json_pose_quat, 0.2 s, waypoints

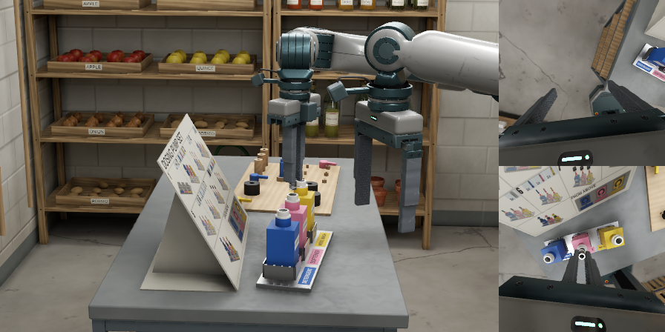R 639 -118 189, 0 0 -100, -85 -53 0, 15. L 674 312 254, 0 0 -100, 0 -100 0, 128. Base. Camera 1323 1401 679, -35 -90 -27, -93 36 0
{"right": {"position": [0.639, -0.118, 0.189], "rotation": [0.001, -0.874, 0.485, -0.001], "gripper": 0.015}, "left": {"position": [0.674, 0.312, 0.254], "rotation": [0.000, 1.000, 0.000, -0.001], "gripper": 0.128}, "base": [0.000, 0.000, 0.000]}

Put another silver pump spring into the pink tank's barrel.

{"right": {"position": [0.639, -0.118, 0.181], "gripper": 0.000}}
